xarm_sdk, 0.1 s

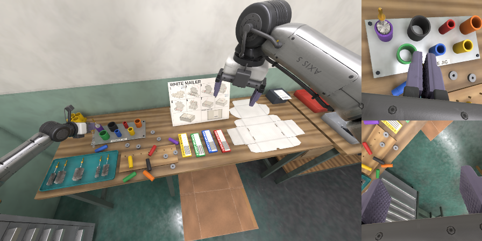R 582 19 491, 0 0 -100, 0 -100 0, 94. L 423 661 173, 71 11 -69, 30 -94 15, 4. Camera 230 33 740, 59 27 -76, 42 -91 0
right.set_servo_cartesian([582.0, 18.9, 491.1, -180.0, 0.0, 0.0])
right.set_gripper_position(850)
left.set_servo_cartesian([422.8, 661.1, 173.0, 167.8, -44.7, 26.3])
left.set_gripper_position(39)

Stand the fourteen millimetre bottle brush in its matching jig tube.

right.set_servo_cartesian([581.9, 19.1, 491.2, -180.0, 0.0, 0.0])
left.set_servo_cartesian([475.5, 643.1, 192.4, 165.7, -60.7, 25.5])
left.set_gripper_position(3)
